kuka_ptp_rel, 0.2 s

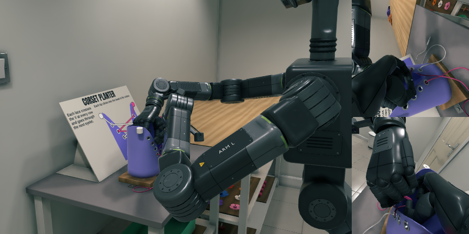R joints 77 22 -73 69 115 -67 -44, 513 17 129, -21 22 -95, 10 97 20, 7, tips 17 31 107, 18 63 108, 6 43 72, -10 40 64, -21 39 58. L joints 52 29 -53 117 44 -66 -37, 491 11 136, 67 -1 -74, 2 100 1, 0, tips 18 -38 107, 20 -52 108, 7 -45 63, -10 -42 56, -22 -42 51. Torso joints 272. Base. Camera 13 965 500, 39 -89 -25, -92 -40 1

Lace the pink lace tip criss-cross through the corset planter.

R: PTP_REL {A1 1.00, A2 -0.13, A3 -0.74, A4 -0.56, A5 1.01, A6 -0.05, A7 -0.16}
R: SET_middle({middle_x 0.0, middle_y -0.4, middle_z 1.9})
R: SET_ring({ring_x 0.1, ring_y 0.2, ring_z 0.2})
L: PTP_REL {A1 -0.06, A2 0.01, A3 -0.02, A4 -0.04, A5 -0.03, A6 0.07, A7 -0.03}
